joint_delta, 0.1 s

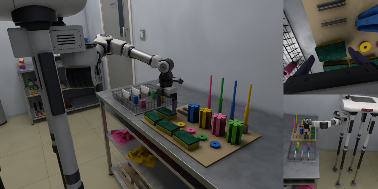R joints -60 105 103 123 84 72 -63, 645 5 59, 0 0 -100, 5 -100 0, 110. Torso joints 628. Base. Camera 66 -739 471, 47 81 -33, 85 -52 -5

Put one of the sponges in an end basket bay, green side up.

R506490517499518491494470
